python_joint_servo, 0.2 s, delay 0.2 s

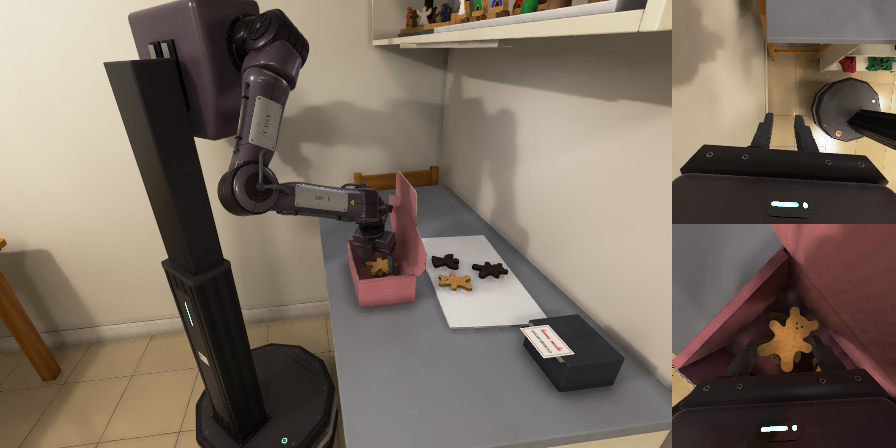R joints -40 11 20 106 -38 -49 20, 260 -336 33, 24 3 -97, 13 -99 0, 77. L joints 4 63 -15 102 -71 -18 49, 428 337 185, 19 -23 -95, -76 -65 0, 30. Torso joints 916. Base. Camera -454 -804 607, 67 58 -46, 63 -77 -6
right.servo_j([-0.699, 0.193, 0.342, 1.859, -0.657, -0.848, 0.342])
right.gripper.move(0.077)
left.servo_j([0.072, 1.093, -0.258, 1.775, -1.240, -0.319, 0.863])
left.gripper.move(0.030)
torso.move(0.916)
base.move(0.000, 0.000, 0.000)

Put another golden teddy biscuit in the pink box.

right.servo_j([-0.698, 0.193, 0.342, 1.857, -0.655, -0.846, 0.342])
right.gripper.move(0.092)
left.servo_j([0.074, 1.093, -0.259, 1.774, -1.240, -0.319, 0.862])
